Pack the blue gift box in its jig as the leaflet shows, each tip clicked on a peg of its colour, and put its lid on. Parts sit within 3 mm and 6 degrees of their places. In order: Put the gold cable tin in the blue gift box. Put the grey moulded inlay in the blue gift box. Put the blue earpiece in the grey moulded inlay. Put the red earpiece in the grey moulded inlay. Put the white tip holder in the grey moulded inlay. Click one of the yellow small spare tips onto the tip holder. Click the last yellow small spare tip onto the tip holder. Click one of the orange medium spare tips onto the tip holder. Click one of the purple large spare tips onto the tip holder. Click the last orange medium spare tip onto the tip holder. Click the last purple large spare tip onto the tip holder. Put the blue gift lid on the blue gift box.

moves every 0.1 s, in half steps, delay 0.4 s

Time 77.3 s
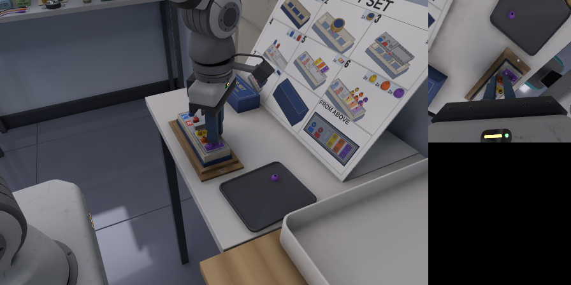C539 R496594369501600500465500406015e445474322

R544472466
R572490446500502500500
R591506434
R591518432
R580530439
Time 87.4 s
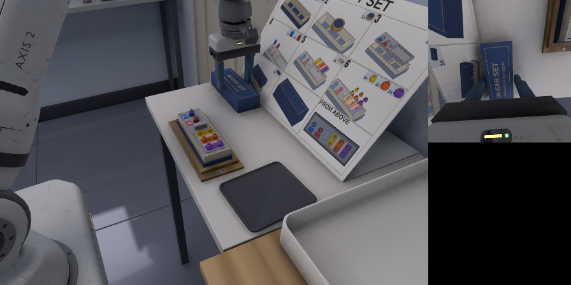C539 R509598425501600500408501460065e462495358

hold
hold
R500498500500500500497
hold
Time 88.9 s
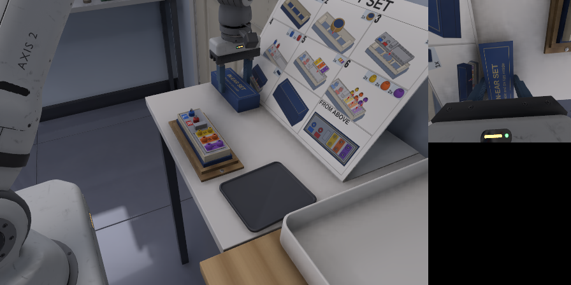C539 R508595424501600500408501460058e461493356

R459472395
R457480394
R456488392
R457496396
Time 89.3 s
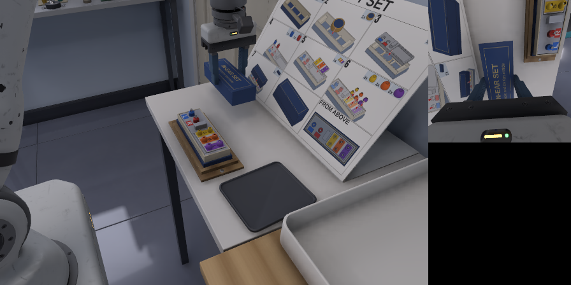C539 R503585410501600501408501460058e453482341

R466512410
R473528429
R484534461
R494530485
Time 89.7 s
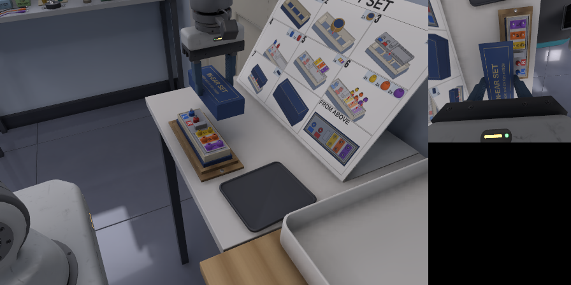C539 R494582388501600501408501460058e442474325

R499518498
hold
hold
hold
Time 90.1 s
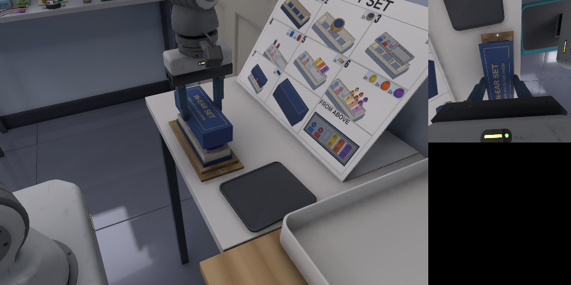C539 R490587376501600501408501460058e440473321

R500504500
R500506500
R500512500
R500516500
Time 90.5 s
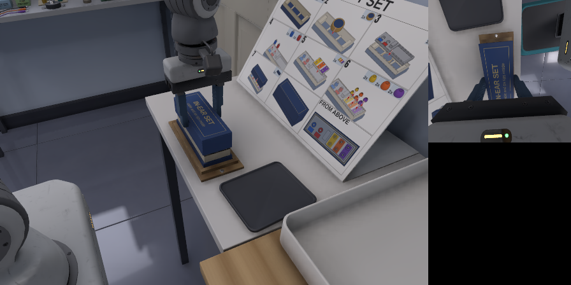C539 R490589376501600500408501460058e440473321

R500518500
R500518500
R500514500
R500512500
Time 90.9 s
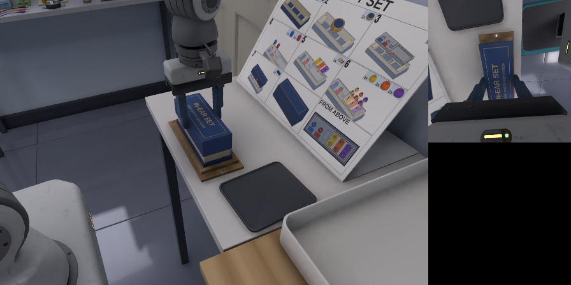C539 R490591376501600500408501460058e442474322

hold
hold
R500502500
R500500500500500500508
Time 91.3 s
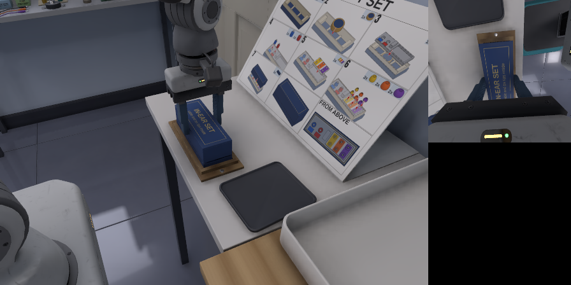C539 R490594376501600500408501460058e443474324

hold
hold
hold
hold
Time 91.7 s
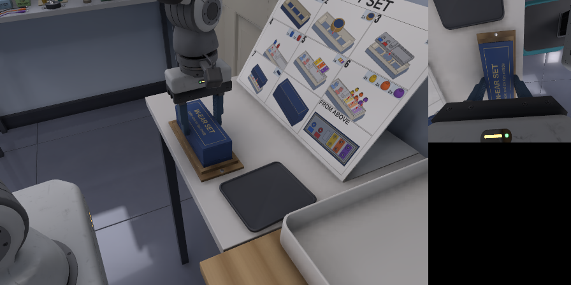C539 R490594376501600500408501460065e443474324

hold
R499478498
R499456498500500500524
R495430497
R491418496
R481414493
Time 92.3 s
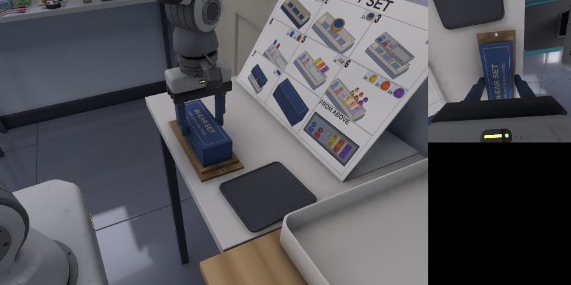C539 R490593376501600500408501460066e442474323

R474424489
R476446490
R481468493
R491486496
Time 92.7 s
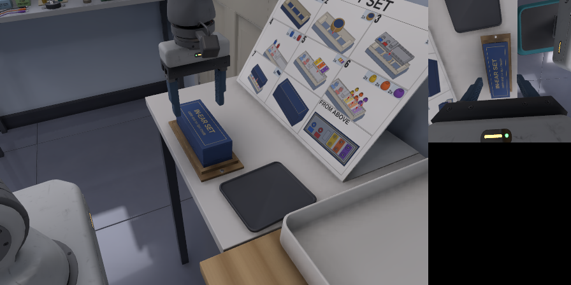C539 R488577375501600500408501460086e434471315

hold
hold
hold
hold
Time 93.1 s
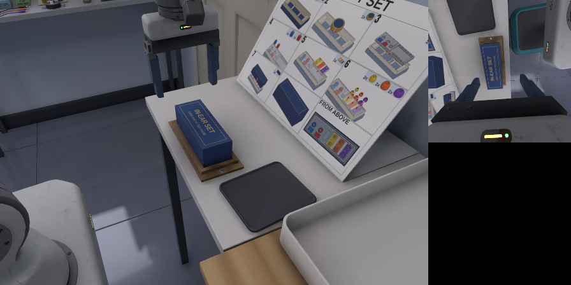C539 R484569373501600500408501460090e429471309

hold
hold
hold
hold
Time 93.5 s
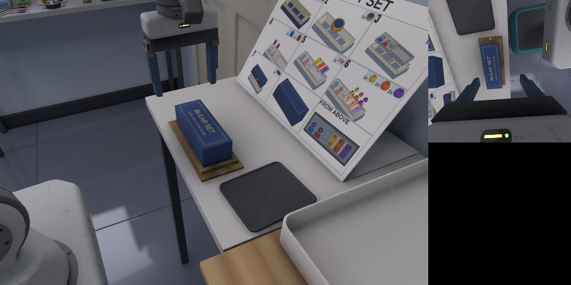C539 R484569373501600500408501460090e429471309

hold
hold
hold
hold
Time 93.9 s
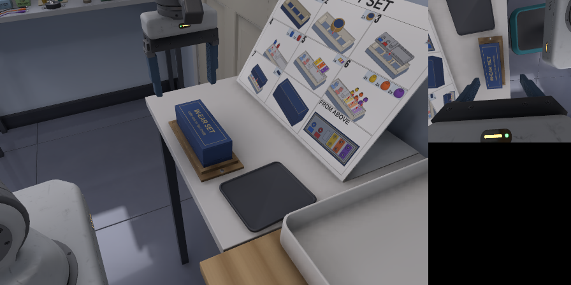C539 R484569373501600500408501460090e429471309

hold
hold
hold
hold
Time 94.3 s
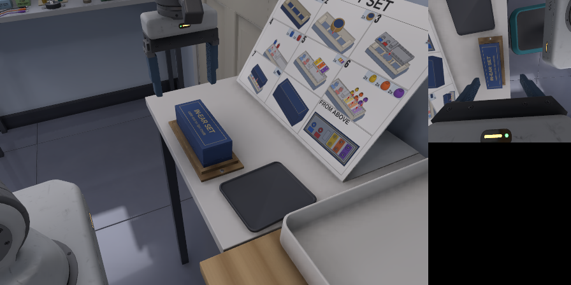C539 R484569373501600500408501460090e429471309

done
